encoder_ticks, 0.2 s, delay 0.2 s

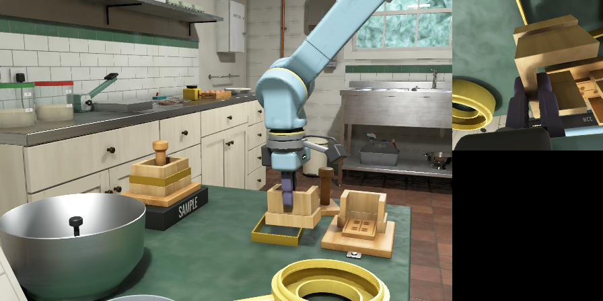R joints -21 34 -14 107 -1 51 -12, 534 87 94, -6 0 -100, -3 -100 0, 10. Torso joints 460. Camera 337 821 320, 39 -90 -18, -92 -40 0
1814,2436,1884,3261,2035,2632,1906,10,460

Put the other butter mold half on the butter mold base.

1817,2341,1884,3452,2044,2539,1900,0,460
